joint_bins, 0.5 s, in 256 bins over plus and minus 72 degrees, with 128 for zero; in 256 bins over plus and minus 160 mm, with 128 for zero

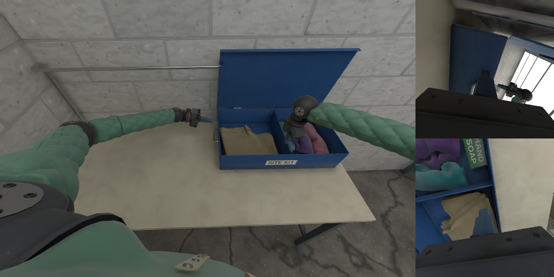R joints 73 39 -92 97 -105 79 128, 784 -143 207, 1 0 -100, -93 -38 -1, 0. L joints 46 47 -71 71 -21 43 -18, 876 284 120, 37 -89 -26, 10 -24 97, 0. Torso joints 924. Base. Head 20 49. Camera 140 29 859, 61 23 -76, 34 -94 0

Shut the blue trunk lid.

121 126 126 122 122 121 126 0 128 128 128 128 128 128 128 9 128 128 128 128 128 128
